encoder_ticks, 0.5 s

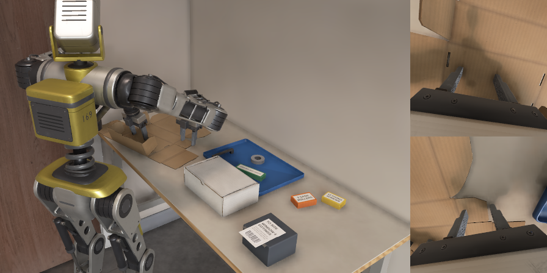R joints 54 30 -69 78 63 -81 58, 493 -155 23, 2 8 -100, -25 -96 -8, 50. L joints 87 20 -125 91 71 -47 64, 468 76 17, 23 -8 -97, -32 -95 0, 70. Torso joints 460. Base. Camera -962 -825 865, 82 33 -46, 38 -93 1
2666,2391,1264,2934,2761,1125,2703,50,3037,2275,629,3078,2855,1511,2774,70,460,0,0,2048

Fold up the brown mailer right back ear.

2667,2385,1263,2922,2760,1129,2695,50,3020,2267,624,3058,2852,1523,2769,70,459,0,0,2048
